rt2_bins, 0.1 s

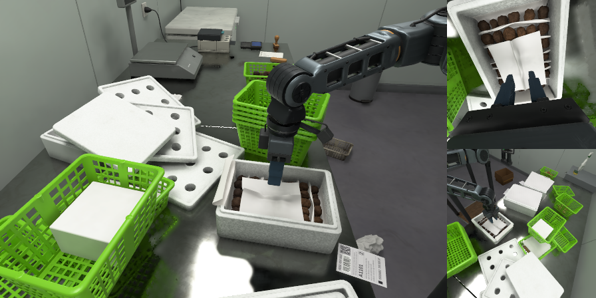R 653 -264 929, 1 1 -100, 10 100 1, 31. Camera 737 261 1369, 6 -81 -58, -100 -8 1

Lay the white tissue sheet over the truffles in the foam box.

0 128 128 141 128 128 128 171
